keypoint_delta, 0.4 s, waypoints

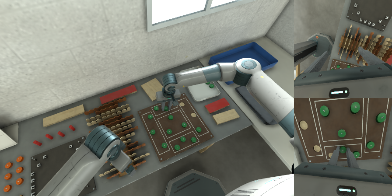R 95 856 461, 0 100 0, -98 0 -18, 29. L -128 662 117, 0 100 0, -76 0 65, 128. Base. Camera 880, -2 85 53, 100 3 0

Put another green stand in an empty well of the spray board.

R500500500512499502486499498 L500500500 B500500500
